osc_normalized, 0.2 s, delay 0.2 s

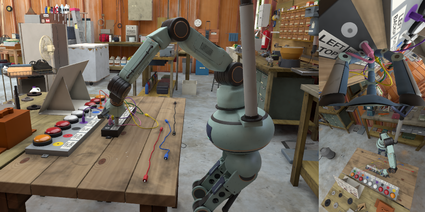R 529 166 52, 29 -60 -75, 38 -65 66, 15, tips 0 -14 144, 14 7 145, -15 7 145. Base. Camera 200 1369 464, 9 -96 -27, -100 -9 1

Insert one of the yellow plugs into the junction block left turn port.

[-0.026, 0.045, 0.069, 0.000, 0.000, 0.000, 0.51, 0.000, -0.008, 0.003, -0.006, -0.007, 0.001, 0.016, -0.012, -0.001, 0.000, 0.000, 0.000]
